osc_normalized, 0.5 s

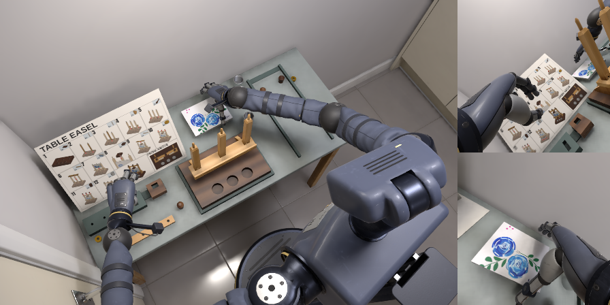R 685 -128 60, 2 16 -99, 98 -21 -1, 96, tips 15 -30 112, 21 123 113, 4 124 114, -12 124 110, -29 120 90. L 568 283 242, 40 -31 -87, -69 52 -50, 26, tips 15 -26 124, 24 -68 125, 7 -67 126, -10 -40 66, -21 -39 60. Base. Camera 105 339 1405, 28 -27 -92, -67 -74 1

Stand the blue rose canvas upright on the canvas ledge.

[0.021, 0.012, -0.062, -0.018, -0.001, -0.002, -1.00, 0.000, 0.000, 0.000, 0.000, 0.000, 0.000, 0.000, 0.000, 0.000, 0.000, 0.000, 0.000, 0.000, 0.000, 0.000, 0.000, 0.000, 0.000, 0.000, 0.000, 0.000, 0.44, 0.000, 0.000, 0.000, 0.000, 0.000, 0.000, 0.000, 0.000, 0.000, 0.000, 0.000, 0.000, 0.000, 0.000, 0.000, 0.000, 0.000, 0.000]
